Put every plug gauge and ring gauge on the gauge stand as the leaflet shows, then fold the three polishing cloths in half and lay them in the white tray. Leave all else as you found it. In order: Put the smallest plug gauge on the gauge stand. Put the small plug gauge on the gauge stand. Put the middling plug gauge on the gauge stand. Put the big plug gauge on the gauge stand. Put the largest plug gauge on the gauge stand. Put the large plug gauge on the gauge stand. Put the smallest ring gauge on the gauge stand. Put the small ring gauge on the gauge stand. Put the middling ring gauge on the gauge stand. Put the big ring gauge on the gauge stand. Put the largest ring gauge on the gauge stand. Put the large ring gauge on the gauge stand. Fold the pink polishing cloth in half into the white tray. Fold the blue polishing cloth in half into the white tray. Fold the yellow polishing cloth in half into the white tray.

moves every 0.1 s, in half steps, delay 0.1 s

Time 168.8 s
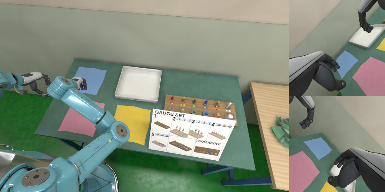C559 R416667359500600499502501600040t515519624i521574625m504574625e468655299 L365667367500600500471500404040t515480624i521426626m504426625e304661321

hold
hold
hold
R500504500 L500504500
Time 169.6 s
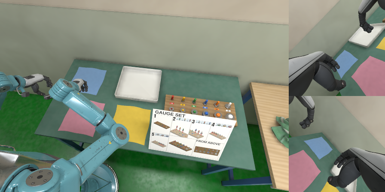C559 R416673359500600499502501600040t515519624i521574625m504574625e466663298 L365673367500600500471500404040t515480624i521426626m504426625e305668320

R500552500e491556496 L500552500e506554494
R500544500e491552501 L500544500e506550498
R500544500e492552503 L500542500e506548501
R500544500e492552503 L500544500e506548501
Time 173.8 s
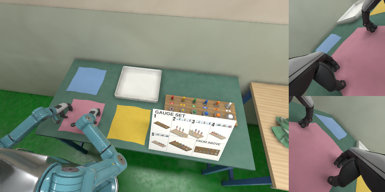C559 R413745356500600500507500600039t515519624i521573625m504574625e460710278 L362745366500600501472501404039t515481624i521426625m504426625e299712298

Rt503531491i499482495m500490497 Lt503473493i500517496m500508498
Rt503531489i499481494m500489497 Lt503468489i499520494m500512497
Rt501514495i500489497 Lt502481494i499513497
Rt498475507i501514504m500505503 Lt498520506i500487504m500499502
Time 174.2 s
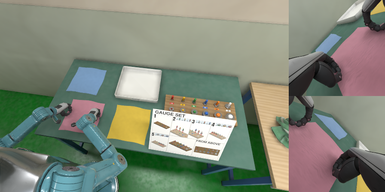C559 R413745356500600500507500600000t517548617i520556621m504564622e460711278 L362745366500600500472500404000t517453617i520444621m504435623e299712298

Rt497468509i501518505m500508504 Lm500493503
R500502500t498476506i501512503 L500502500t499519506m500494504
Rt499488502i500507502m500506503 Lt500509502i501489502m500495503
Ri500503501 Lt500506501
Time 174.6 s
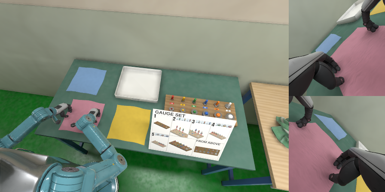C559 R413745356500600500507500600028t515526624i521570625m504569625e460711278 L362745366500600500472500404024t515472624i521433625m504433625e299712298

Rt500493501 Lt500506501i501493501m500495502
Lt500507501m500494502
Ri500502500
Rt500502500i500497499m500499500 Lt500501500i500499500m500499500
Rt501511498i500492498m500496499 Lt500495499i500504499m500502499
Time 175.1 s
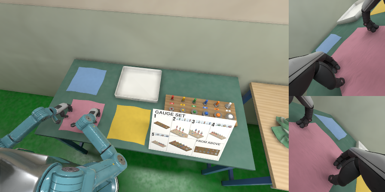C559 R413745356500600500507500600031t515523624i521570626m504569625e460711278 L362745366500600500472501404027t515473624i521429625m504433625e299712298

Rt502518496i499487497m500494498 Lt501489498i499508499m500504499
Rt502522494i499487497m500493498 Lt501483495i499511497m500506498
Rt502525491i499486495m500490497 Lt503475491i499517495m500508497
Rt501514495i500491497 Lt502480492i500517495m500508498
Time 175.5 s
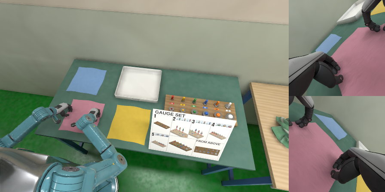C559 R413745357500600500507500600001t517544619i520555622m504564624e460711278 L362745366500600500472500404004t516457619i521438623m504438623e299712298

Rt500503500i500497500m500494499 Lt501491497i500509498m500504499
Rt500497502i500500501m500498500 Lt498520507i501491504m500493504
Rt500496503i500500501 Lt498516506i500492503m500494503
Rt499495503i500501501m500498501 Lt499516505m500494503
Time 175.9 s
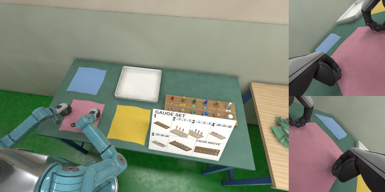C559 R413745356500600500507500600000t516543621i520555623m504561623e460711278 L362745366500600500472500404008t515464623i521441624m504440624e299712298

Rt499495502i500502501 Li500493503m500495502
Rt500496501 Lt500505502i500497502m500498502
Rt500495501i501503501m500500501 Lt500500501i500497501m500499501
Rt500494502i501505501m500501501 Lt500494499i500500499m500501500
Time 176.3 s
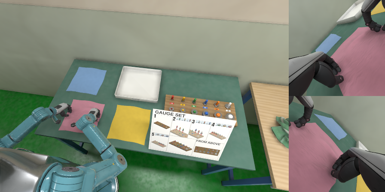C559 R413745356500600501507499600005t516538623i520557624m504560624e460711278 L362745366500600500472500404013t515467624i521440625m504438625e299712298

Rt499494502m500502501 Lt501492498i500502499m500502499
Rt499496501i500502501m500500501 Lt501488497i500505499m500504499
Rt500499500 Lt502482494i500508498m500506498
Rt500503499i500497499m500499500 Li500507497
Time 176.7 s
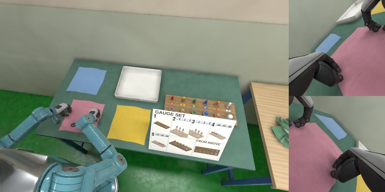C559 R413745356500600500507499600009t515536623i521560625m504560625e460711278 L362745366500600500472500404000t516457622i521444623m504440624e299712298

Rt501508498i500495498m500498499 Lt501492497i500504499m500504499
R501506497t500507498 Lt499513504i500495503m500498502
Rt501513495i499492497m500496498 Lt499506504i500498503m500498502
Rt502521490i499487495m501492497 Li500499502m500497502
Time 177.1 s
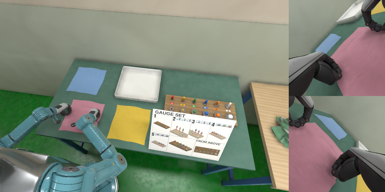C559 R413745356500600500507500600000t516544621i521555623m504560624e460711278 L362745366500600500471500404002t515460623i521444624m504441624e299712298

Rt503524487i499484493m501490496 Lt500499501i500502501
Rt500490504i500505502m500503502 Lt500497501i500503501
Rt500492505i500501502m499501503 Lt500496500i500504500
Rt500494504i499501502 Lt500495500i500506499
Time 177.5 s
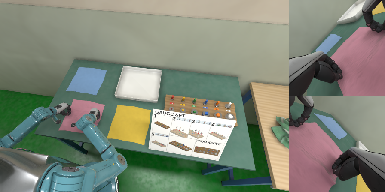C559 R413745356500600500507500600000t515542622i521555624m504556624e460711278 L362745366500600501472501404000t515458625i521447626m504440625e299712298

Rt500500502i500500502m500498502 Lt500495500i500507499
Rt500501501i500498501m500497501 Lt501494497i500506498m500503499
Rt501502501i500497501m500496501 Lt502479490i499515493m500508497
Rt500504500i500495500m500497500 Lt505465482i497525487m500514494
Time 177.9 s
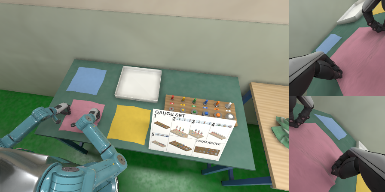C559 R413745356500600500507499600000t515542625i521553626m504554626e460711278 L363745366500600500472500404000t514456624i522450625m504443624e299712298

Ri500494499m500501500 Lt506461480i496525487m500513495
Rt501511496i499491497m501495498 Lt507465481i496521488
Rt503524489i498482492m501490496
Rt505535480i497475487m501486493 Lt508468482
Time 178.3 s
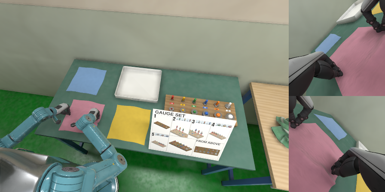C559 R413745356500600500507500600000t514544624i521550626m504550625e460711278 L363745366500600500471500404000t511449623i521456624m503446624e299712298

Rt506535480i497475486
hold
Lt508467481i497520488m502511495
hold
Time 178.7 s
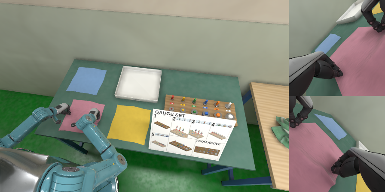C559 R414745356500600500507500600000t513547623i522549625m504550624e460711278 L363745366500600500471500404000t512449623i521456623m503446624e299712298

Ri496477487
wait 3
R499498498 L498498501
R499492498t506532482i496478488m500490494e506496506 L498490501t508468482i497519489m501510496
R498486501501500502500t504515493i498493496m500503499 L499484503502498499500t505486494i499504498m500499500
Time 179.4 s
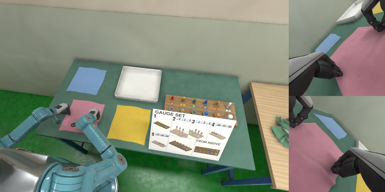C559 R413745356500600500507500600000t513547623i522549625m504550624e460710278 L362745366500600500472500404000t512449623i521455623m504445624e299712298

R497484502503500501500t502478503i500521503m499527503 L500484500t503523504i501475505m500478502
R497490499t501452503i502542502m501539502 L502490499t501546503i502452502m500464501
Ri501539501m501538500 Lt501552502i500457502m500469501
Rt501465499i499529498 Lt502538499i499471498m500480499
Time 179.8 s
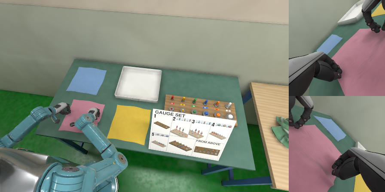C559 R413742356500600501507499600042t514521626i523576628m502580627e461710279 L362742366500600501472501404041t513476627i523423628m504418627e299712298

Ri498514498m502512499 Lt502518498i498488498m500490499
Rm501505500 Lm500494499
Lt501502499
hold
